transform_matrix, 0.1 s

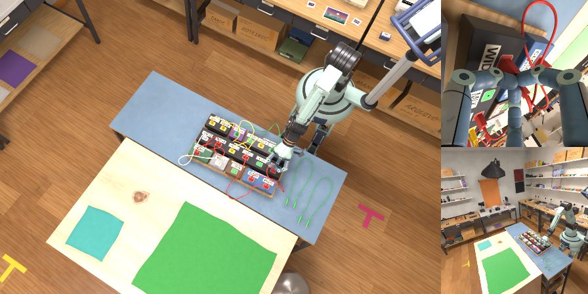R 487 -46 77, 64 0 -77, 77 -2 64, 1, tips 0 -4 129, 9 6 133, -9 5 133. Base. Camera 1089 -24 1626, -34 -18 -92, -51 86 2
matrix: 0.013 0.766 0.643 0.487 1.000 -0.019 0.002 -0.046 0.014 0.642 -0.766 0.077; gripper: 0.001; thumb: 0.000 -0.004 0.129; index: 0.009 0.006 0.133; middle: -0.009 0.005 0.133
base: 0.000 0.000 0.000

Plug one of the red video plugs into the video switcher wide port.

matrix: 0.013 0.773 0.635 0.487 1.000 -0.019 0.003 -0.046 0.014 0.634 -0.773 0.064; gripper: 0.000; thumb: 0.000 0.001 0.125; index: -0.006 -0.004 0.121; middle: 0.006 -0.003 0.121
